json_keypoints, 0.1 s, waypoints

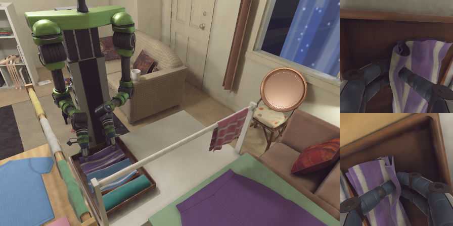R 454 -257 33, 29 -12 -95, -93 21 -31, 0, tips 0 -9 143, 12 7 145, -12 8 145. L 455 -97 32, 29 -10 -95, 95 -4 30, 0, tips 0 10 144, 12 -8 145, -12 -8 145. Base. Camera 1386 -409 1004, -63 50 -59, 60 80 5
{"right": {"points": [419.3, -242.3, 146.4, 463.7, -258.9, 35.7, 445.1, -254.8, 29.5], "thumb": [0.0, -8.5, 142.6], "index": [11.5, 6.7, 144.7], "middle": [-11.5, 8.0, 145.1]}, "left": {"points": [419.3, -85.3, 146.3, 464.4, -97.6, 35.3, 444.9, -96.8, 29.2], "thumb": [0.0, 9.9, 143.5], "index": [11.5, -7.7, 145.4], "middle": [-11.5, -7.6, 145.2]}, "base": [0.0, 0.0, 0.000]}

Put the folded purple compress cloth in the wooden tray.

{"right": {"points": [418.7, -242.0, 146.2, 463.7, -258.9, 35.8, 445.2, -254.8, 29.4], "thumb": [0.0, 2.5, 138.6], "index": [11.5, -0.3, 141.7], "middle": [-11.5, -1.0, 142.1]}, "left": {"points": [418.5, -85.7, 147.5, 463.9, -98.1, 36.6, 444.9, -97.3, 30.6], "thumb": [0.0, -2.1, 138.5], "index": [11.5, 1.3, 141.4], "middle": [-11.5, 1.4, 141.2]}, "base": [0.1, 0.2, 0.000]}
